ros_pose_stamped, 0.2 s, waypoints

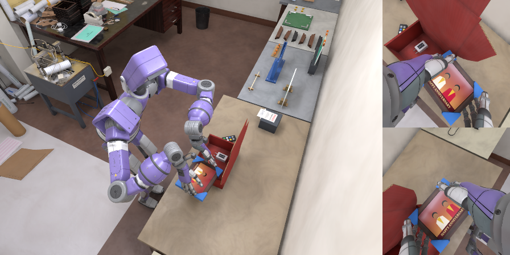R 471 -220 182, 33 63 -70, 15 -77 -62, 39, tips 68 88 86, 33 137 103, 6 147 109, -22 138 104. L 480 -183 182, 3 -71 -70, -46 -63 62, 40, tips 68 -88 87, 33 -137 103, 5 -148 108, -22 -139 104. Base. Camera 654 -798 1269, -22 60 -77, 94 35 1
right_pose: {position: {x: 0.4713, y: -0.2202, z: 0.1822}, orientation: {x: -0.922, y: -0.013, z: -0.185, w: 0.340}}
right_gripper: {position: 0.0392}
right_thumb: {thumb_x: 0.0682, thumb_y: 0.0880, thumb_z: 0.0863}
right_index: {index_x: 0.0329, index_y: 0.1374, index_z: 0.1031}
right_middle: {middle_x: 0.0056, middle_y: 0.1470, middle_z: 0.1088}
right_ring: {ring_x: -0.0218, ring_y: 0.1381, ring_z: 0.1044}
left_pose: {position: {x: 0.4804, y: -0.1832, z: 0.1821}, orientation: {x: 0.898, y: -0.214, z: 0.107, w: 0.370}}
left_gripper: {position: 0.0398}
left_thumb: {thumb_x: 0.0683, thumb_y: -0.0878, thumb_z: 0.0868}
left_index: {index_x: 0.0334, index_y: -0.1372, index_z: 0.1032}
left_middle: {middle_x: 0.0051, middle_y: -0.1479, middle_z: 0.1081}
left_ring: {ring_x: -0.0224, ring_y: -0.1392, ring_z: 0.1035}
base: {forward: 0.0000, left: 0.0000, turn_left: 0.000}

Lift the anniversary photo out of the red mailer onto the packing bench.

right_pose: {position: {x: 0.4728, y: -0.2080, z: 0.1837}, orientation: {x: -0.911, y: -0.018, z: -0.189, w: 0.365}}
right_gripper: {position: 0.0243}
right_thumb: {thumb_x: 0.0684, thumb_y: 0.0878, thumb_z: 0.0864}
right_index: {index_x: 0.0333, index_y: 0.1368, index_z: 0.1027}
right_middle: {middle_x: 0.0076, middle_y: 0.1236, middle_z: 0.1244}
right_ring: {ring_x: -0.0189, ring_y: 0.1215, ring_z: 0.1161}
left_pose: {position: {x: 0.4750, y: -0.1952, z: 0.1844}, orientation: {x: 0.886, y: -0.218, z: 0.106, w: 0.396}}
left_gripper: {position: 0.0245}
left_thumb: {thumb_x: 0.0685, thumb_y: -0.0875, thumb_z: 0.0870}
left_index: {index_x: 0.0335, index_y: -0.1373, index_z: 0.1030}
left_middle: {middle_x: 0.0069, middle_y: -0.1258, middle_z: 0.1242}
left_ring: {ring_x: -0.0195, ring_y: -0.1205, ring_z: 0.1172}
base: {forward: -0.0040, left: -0.0325, turn_left: -0.029}
